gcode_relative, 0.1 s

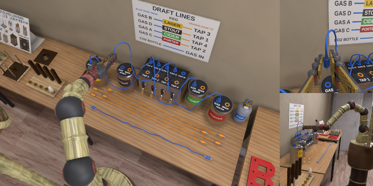R 762 299 1158, 98 -15 -14, -15 -99 1, 17. Base. Camera -8 -294 2242, 46 26 -85, 40 -91 -6

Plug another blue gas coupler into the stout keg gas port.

G91 G1 X4.8 Y-1.0 Z-24.7 A0.1 B-0.1 C0.1 S0.0
